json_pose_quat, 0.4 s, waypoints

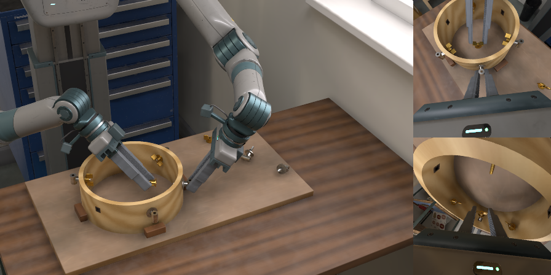R 640 23 79, 49 53 -69, -86 42 -29, 35. L 691 127 78, -24 -47 -85, -90 44 0, 15. Camera 1919 -360 1152, -75 32 -58, 39 92 1
{"right": {"position": [0.640, 0.023, 0.079], "rotation": [0.386, -0.531, 0.750, 0.081], "gripper": 0.035}, "left": {"position": [0.691, 0.127, 0.078], "rotation": [0.232, 0.508, -0.817, 0.142], "gripper": 0.015}}

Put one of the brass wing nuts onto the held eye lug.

{"right": {"position": [0.650, 0.047, 0.079], "rotation": [0.393, -0.531, 0.746, 0.088], "gripper": 0.025}, "left": {"position": [0.690, 0.123, 0.078], "rotation": [0.237, 0.507, -0.816, 0.145], "gripper": 0.000}}
